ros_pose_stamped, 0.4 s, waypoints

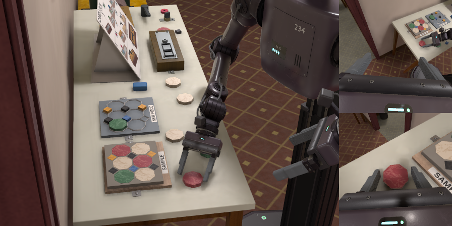R 433 -28 876, 65 43 -62, 56 -83 0, 71. L 496 371 1248, 37 -64 -68, -86 -51 1, 110. Base. Camera 1148 917 1920, -46 -68 -57, -83 55 0
right_pose: {position: {x: 0.4331, y: -0.0283, z: 0.8757}, orientation: {x: -0.861, y: -0.262, z: -0.418, w: 0.125}}
right_gripper: {position: 0.0711}
left_pose: {position: {x: 0.4960, y: 0.3708, z: 1.2483}, orientation: {x: 0.798, y: -0.449, z: 0.347, w: 0.203}}
left_gripper: {position: 0.1100}
base: {forward: 0.0000, left: 0.0000, turn_left: 0.000}

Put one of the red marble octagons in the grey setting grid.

right_pose: {position: {x: 0.4326, y: -0.0287, z: 0.8742}, orientation: {x: -0.860, y: -0.261, z: -0.421, w: 0.127}}
right_gripper: {position: 0.0491}
left_pose: {position: {x: 0.4958, y: 0.3710, z: 1.2484}, orientation: {x: 0.798, y: -0.449, z: 0.347, w: 0.204}}
base: {forward: 0.0000, left: -0.0001, turn_left: 0.000}
